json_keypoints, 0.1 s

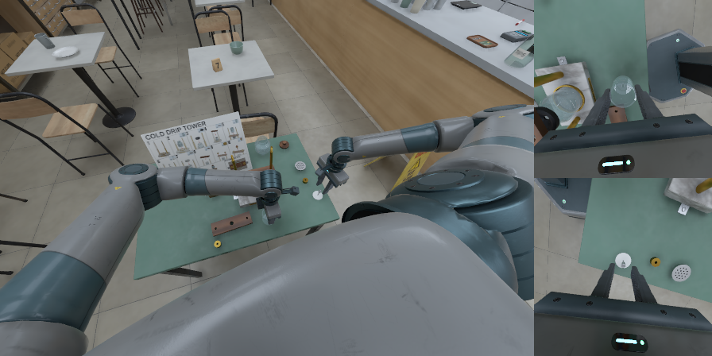R 347 -430 88, 0 0 -100, 100 -1 0, 38. L 342 -155 85, 0 0 -100, -98 18 0, 55. Base. Camera 116 -34 802, 46 -23 -86, -44 -90 0
{"right": {"points": [347.5, -429.9, 208.4, 318.1, -429.4, 88.4, 376.5, -429.8, 88.3]}, "left": {"points": [341.9, -155.1, 205.3, 304.7, -147.9, 85.3, 378.8, -161.4, 85.2]}, "base": [0.0, 0.0, 0.000]}

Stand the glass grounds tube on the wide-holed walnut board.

{"right": {"points": [347.4, -430.0, 208.4, 318.0, -429.5, 88.4, 376.4, -429.9, 88.3]}, "left": {"points": [351.6, -156.4, 258.5, 321.8, -150.5, 138.7, 380.5, -161.2, 138.4]}, "base": [0.0, -0.1, 0.000]}
